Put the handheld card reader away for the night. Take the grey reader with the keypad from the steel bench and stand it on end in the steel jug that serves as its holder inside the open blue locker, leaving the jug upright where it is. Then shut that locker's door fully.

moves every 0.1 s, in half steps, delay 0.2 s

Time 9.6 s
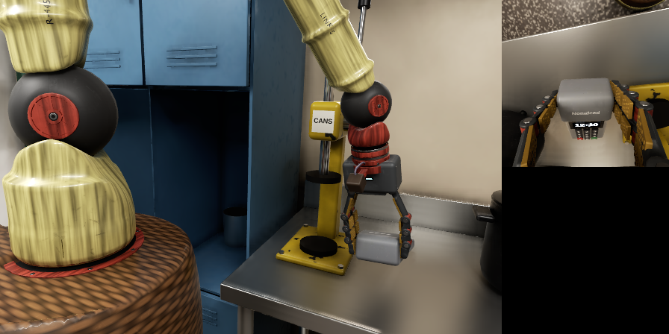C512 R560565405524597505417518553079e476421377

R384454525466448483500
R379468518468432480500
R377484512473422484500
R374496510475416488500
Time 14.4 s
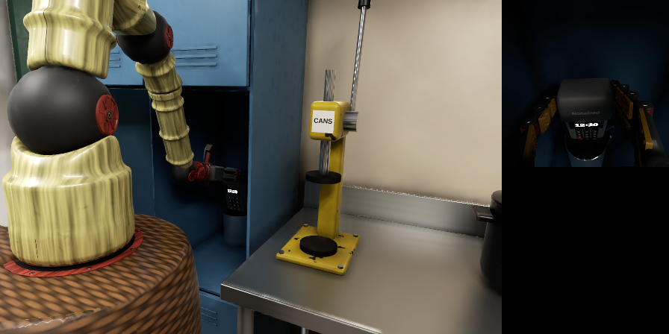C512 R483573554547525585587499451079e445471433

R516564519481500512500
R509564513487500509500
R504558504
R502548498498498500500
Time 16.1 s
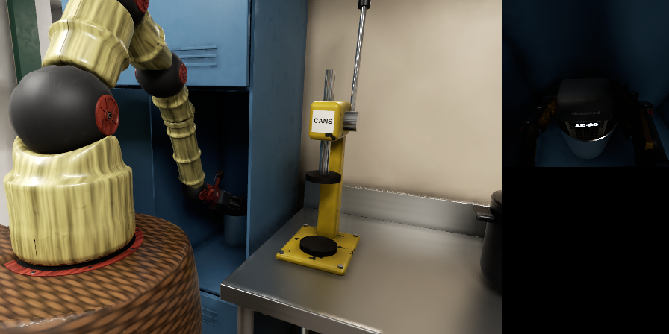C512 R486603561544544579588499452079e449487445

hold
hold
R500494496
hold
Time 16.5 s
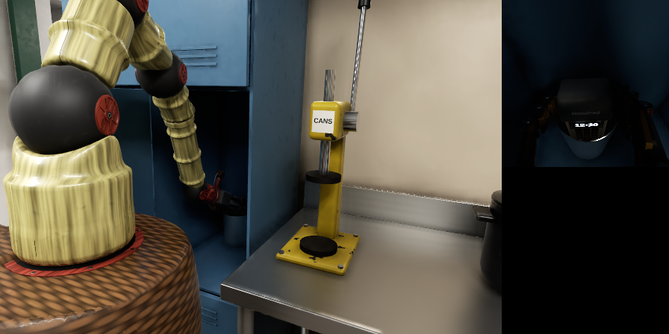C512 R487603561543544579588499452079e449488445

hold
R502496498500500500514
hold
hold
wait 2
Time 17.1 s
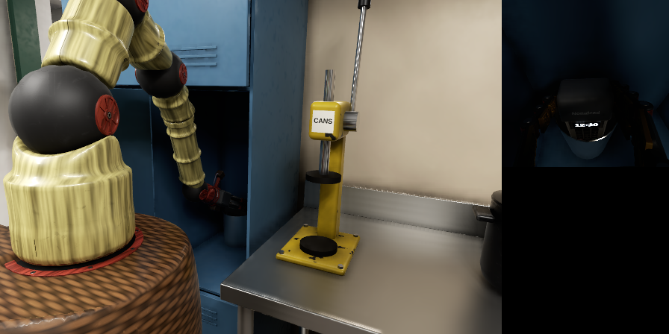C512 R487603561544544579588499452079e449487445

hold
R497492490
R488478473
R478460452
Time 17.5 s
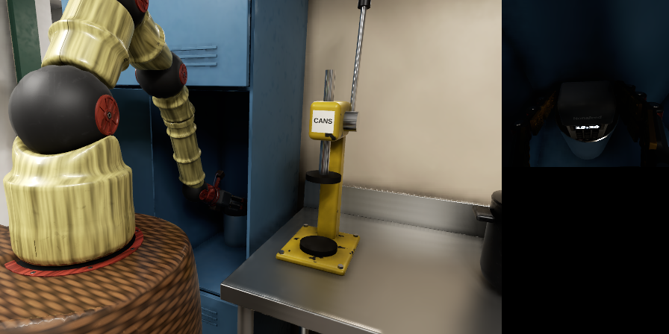C512 R487603561544544579588499452093e449488445

R468444430498500502500
R469436414496500502500
R478436403492502505500
R490444396489502507500
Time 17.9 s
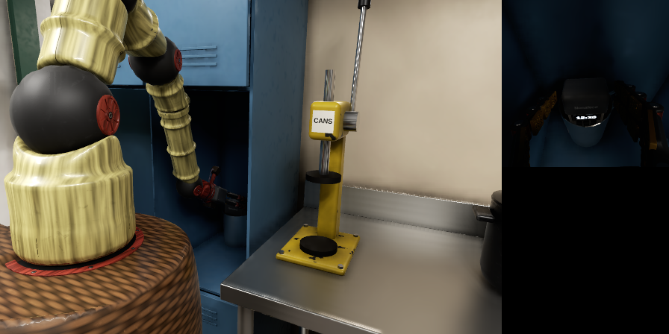C512 R482596552543544579588499452093e447478439

R495446394487500507500
R497446394487500507500
R495444394489500507500
R494448400489500507500
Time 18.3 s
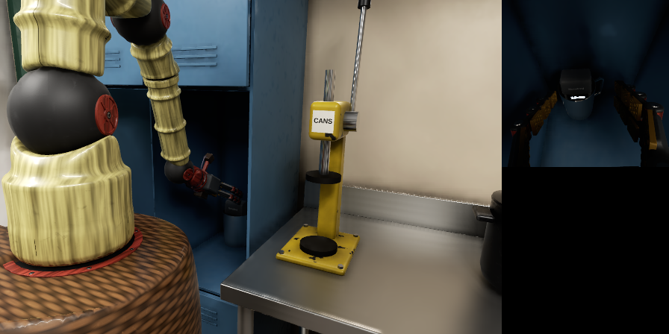C512 R479584531542551575588499452093e445459424

R495458416488500505500
R499468438490502503500
R501478458494502502500
R500484472496500502500
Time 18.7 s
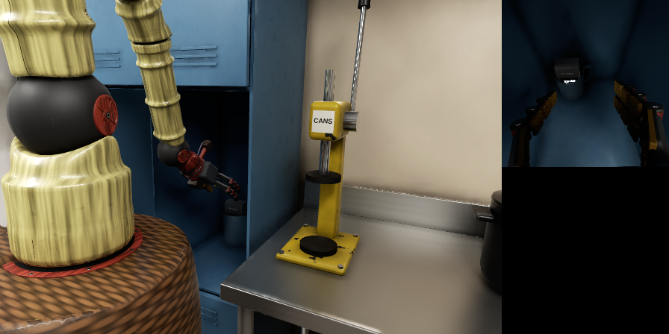C512 R478574510539559571588500453093e444443408

hold
hold
hold
hold
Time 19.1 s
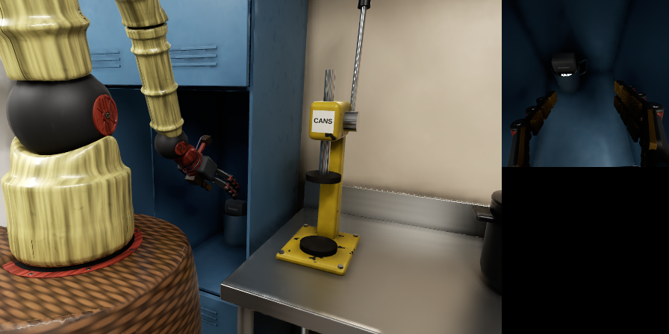C512 R477571504538562569588499452093e444439403

R484478479496502498460
R465460461492504499460
R445438444490504499460
R432426433486502497500
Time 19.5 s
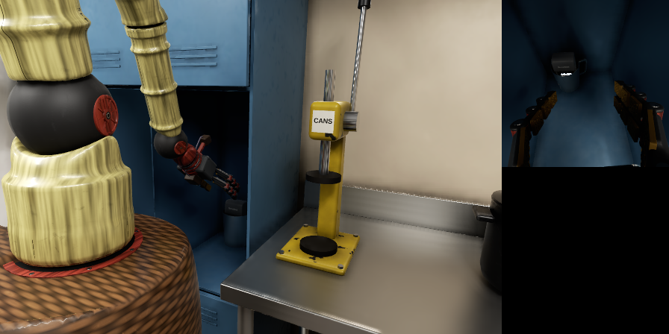C512 R476570503539562568588498452093e443437402

R426416432486502499500
R425414436486502501460
R427412440486500503460
R431408443486500505460
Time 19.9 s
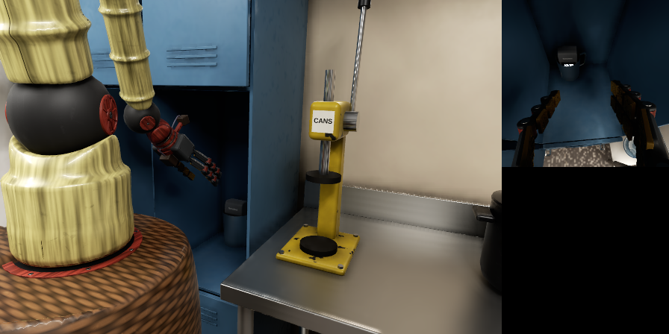C512 R462555490541567562586493450079e437421391

R436402447491498509460
R438396451493496511463
R444390454493494513500
R452386458495494516500
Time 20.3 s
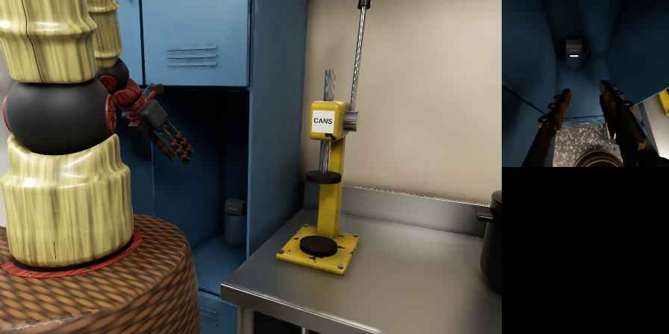C512 R447536478538573556587492451044e435404375

R459382461497494518500e538490375
R463378463499492518500e538508375
R459378467499490516500
R452380474499488514500
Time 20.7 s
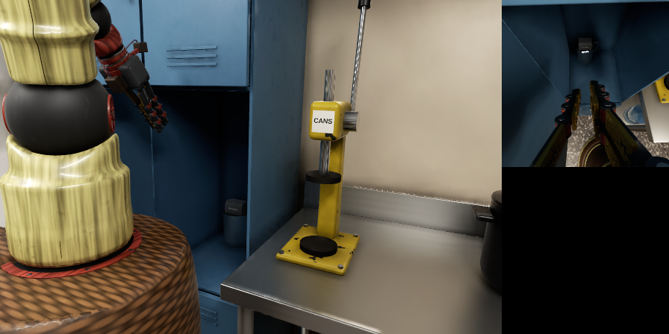C512 R436513469528578556589500455016e442397349

R431394486499486510500
R407410495499482508500
R390436507496478504500
R381460516494476500500
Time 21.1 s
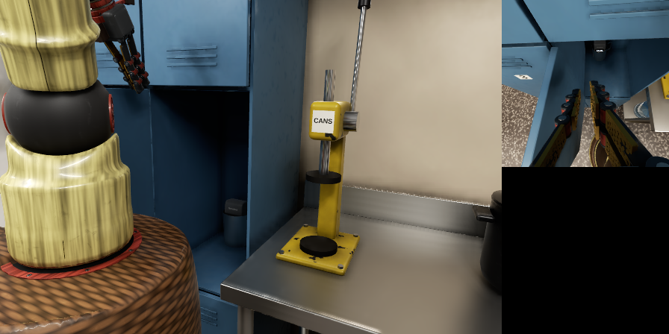C512 R426489463515580558592509463016e450400331

R373488518494476498500
R373510516494476496500
R386540501492476497500
R407562485492478495500
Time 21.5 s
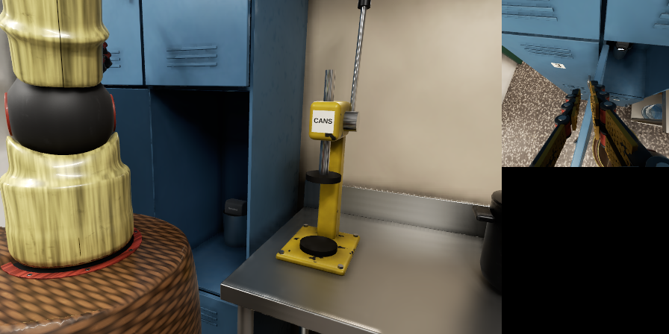C512 R401480465506582557597508478016e452397341

R447564470494484495500
R483556461494490496500
R505540463494494498500
R512526473
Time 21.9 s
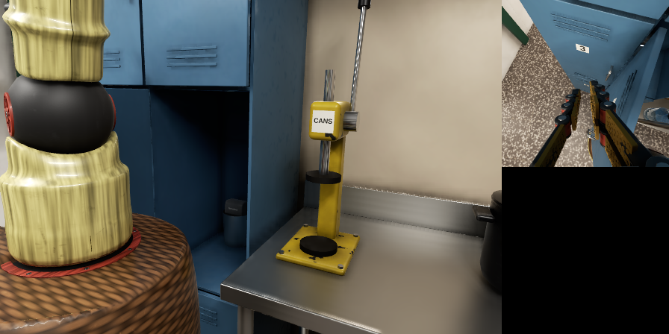C512 R381492464503585552600502491016e445395355

R505512488
hold
R498498498
hold
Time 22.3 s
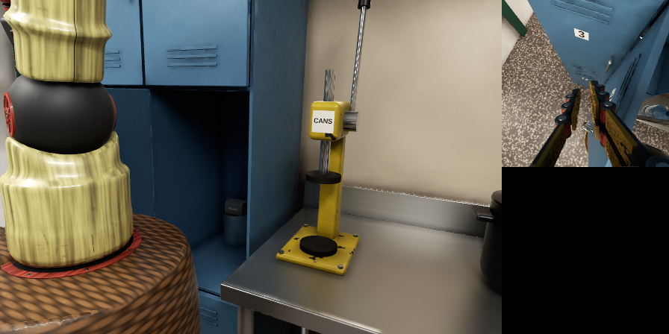C512 R382498459502587550600501494016e446396355

hold
hold
R504496494
hold
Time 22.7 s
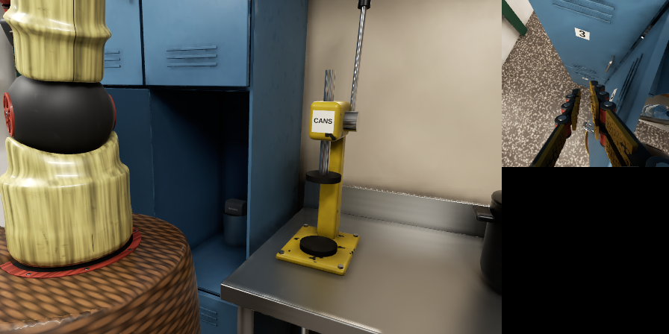C512 R382499459502587550600501494016e445395355

hold
hold
R515506489
R530512479500500498500
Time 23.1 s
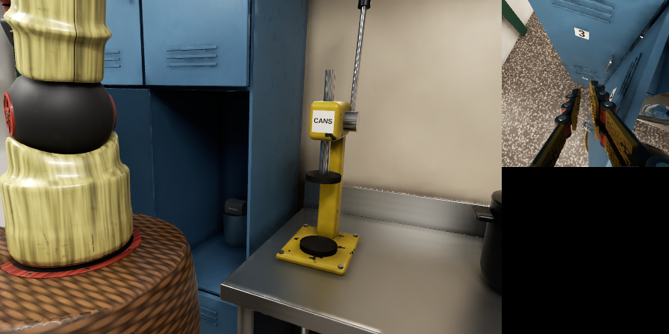C512 R382499459502587550600501494016e446396355

R545508466500502498500
R555498455502504498500
R566496449502504496500
R572496450502504494500
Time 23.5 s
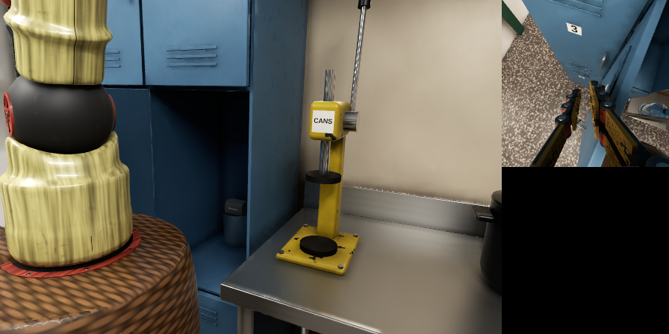C512 R389501454504587550600500493016e449396351

R579498458500504494500e539524441
R579498465500506494500
R578498474499506492500
R573498482501506492500
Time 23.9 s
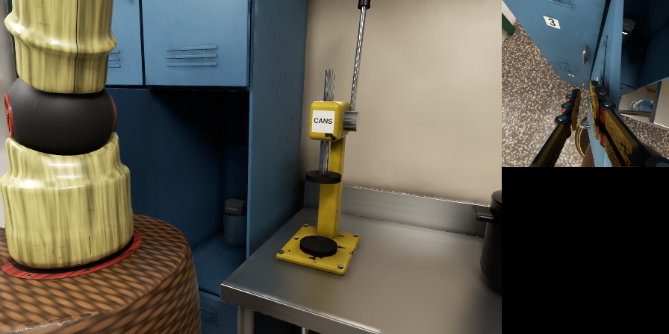C512 R405501445508586551599497491016e459400337

R569498488502506494500
R567498491500506494500
R566496497499506492500
R566498501499506492500
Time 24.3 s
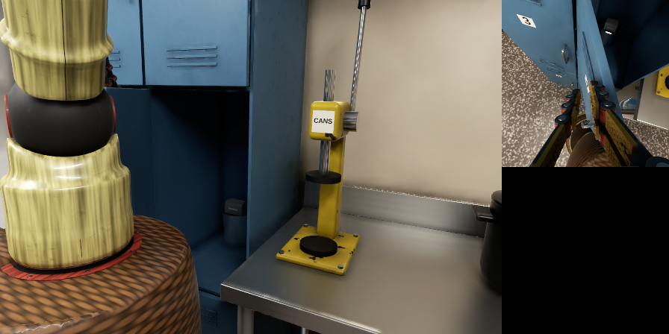C512 R420501442513585551599493487016e462405325

R567498507499506492500
R569498510499506492500
R568498517502506494500
R566498523502506494500
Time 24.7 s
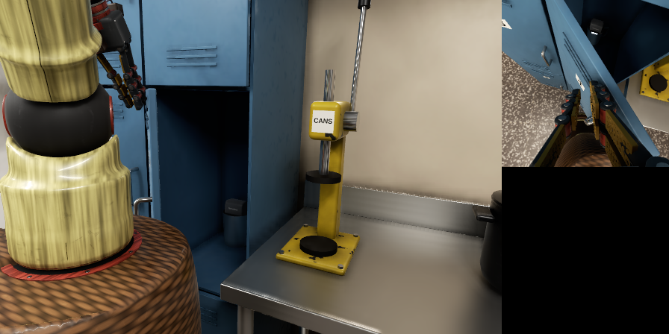C512 R436501443520585549598487483016e453407316

R564498527499506492500
R563498533499506492500
R561498537499506492500
R557498540499504492500
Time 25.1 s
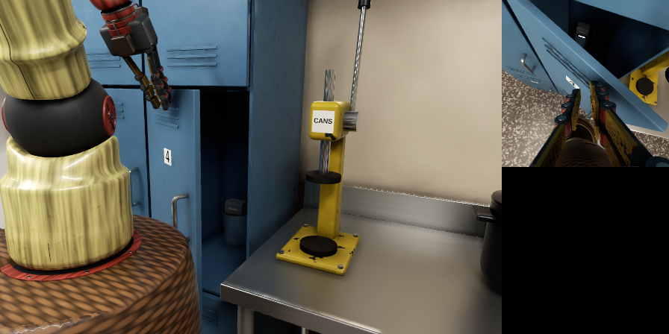C512 R448501448525584548596484479016e444405318

R549496538500504494500
R541496537502504494500
R533496533502504494500
R526498528500504496500
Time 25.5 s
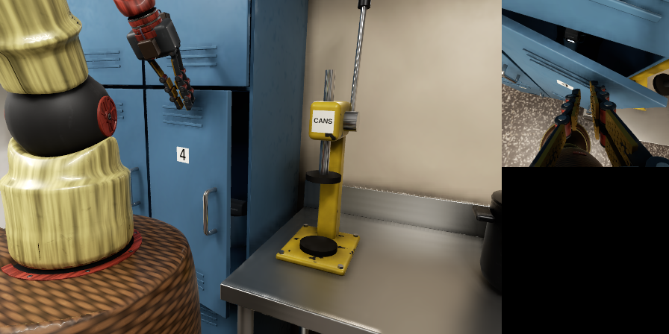C512 R460501457530583547595479476016e437401328

R522496524
R518496519502502498500
R513496513
R509496507500502498500
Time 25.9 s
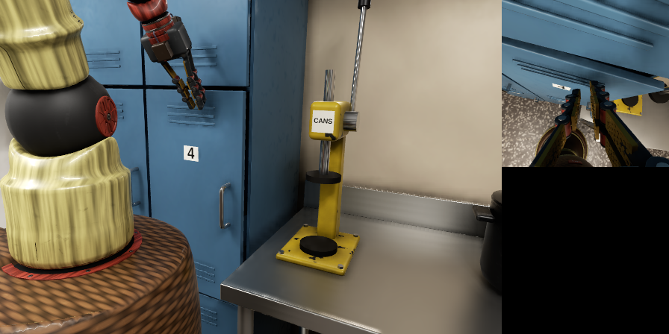C512 R465501463532583546594477475016e436399337

hold
hold
hold
hold
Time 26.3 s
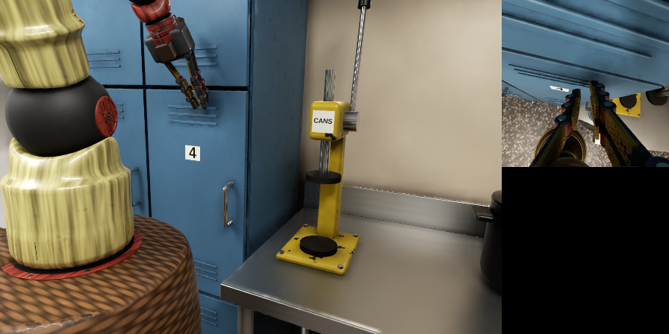C512 R466501465534582545593476473016e436398341

hold
hold
R500498498
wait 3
R488492471500500500540
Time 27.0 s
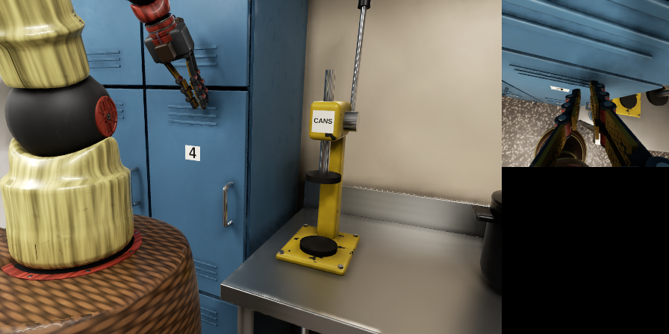C512 R466501466534582545593476473016e436398341

R475484444500500500540
R464478423502500500540e514530405
R459476411502500500540e526538398
R459480415500500500540
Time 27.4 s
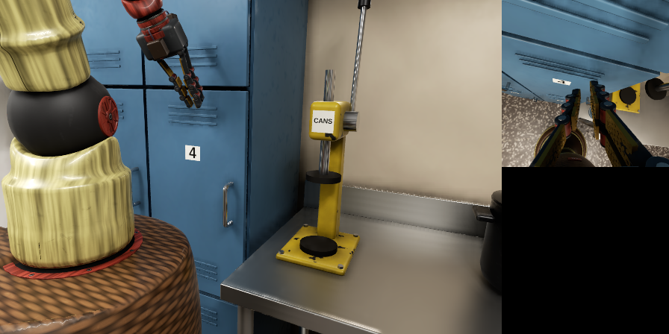C512 R462499459534582546593476473016e436399334

R464482429498500500540
R474488446496500500540
R481490461498500500540
R488492479498500502540
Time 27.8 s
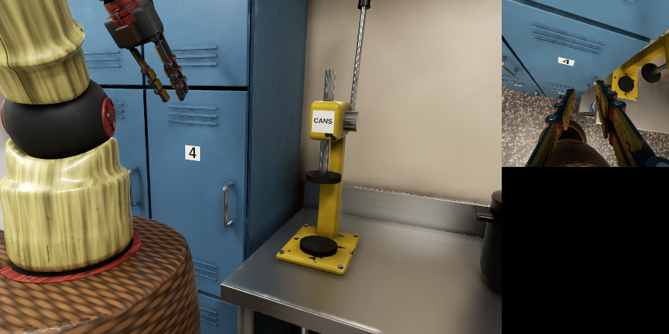C512 R454496441535581546593476473039e444408313

R495496490498500502540
R500498496498500500540
R500500498498500500540
R500498500500500500540
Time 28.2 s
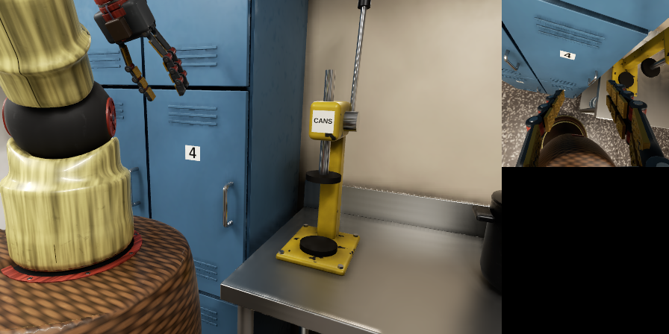C512 R452495437534582546593476473074e449411308

R500498500500500500540
R500498498500500500536
Re499524492
hold
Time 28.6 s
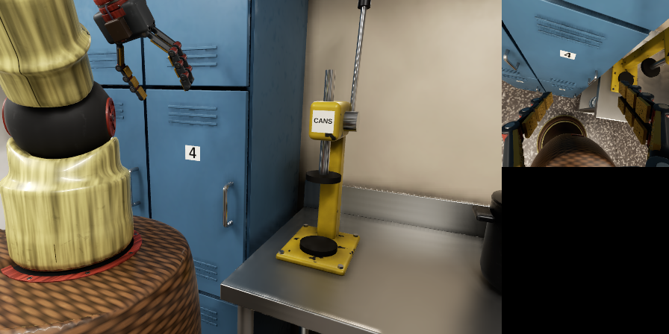C512 R452495438534582546593476473114e449411308

hold
hold
hold
hold
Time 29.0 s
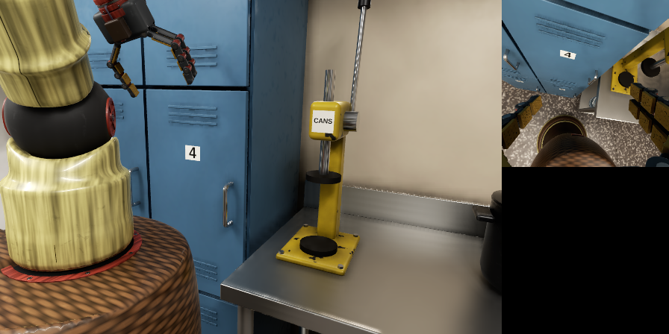C512 R452495438534582546593476473132e449411308

hold
hold
hold
hold
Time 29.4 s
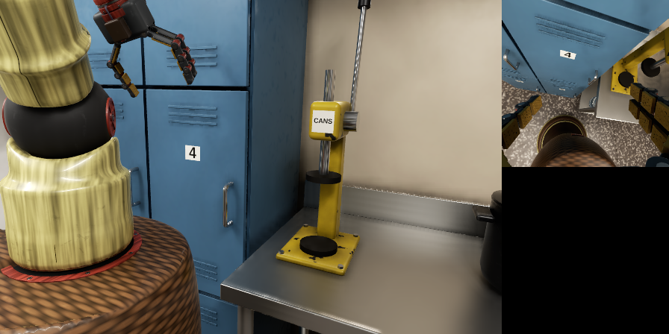C512 R452495438534582546593476473132e449411308

hold
hold
hold
hold
